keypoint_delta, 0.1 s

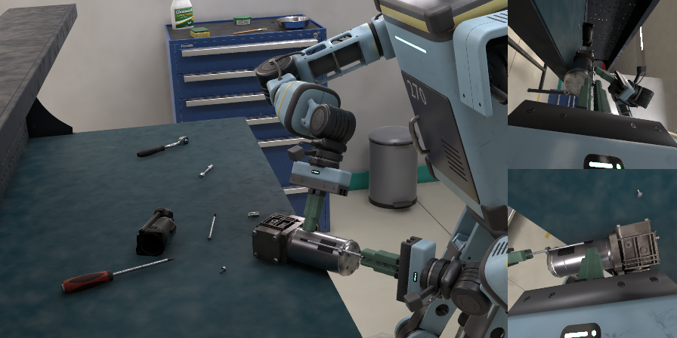R 79 612 1330, -27 90 -34, -81 -2 58, 0. L 180 634 1223, -79 -1 61, 8 -99 9, 7. Base. Camera 697, -2 34 94, 100 5 0

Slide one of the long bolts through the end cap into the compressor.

R499509499502502502502502502 L488500508500506499501493500 B500500500
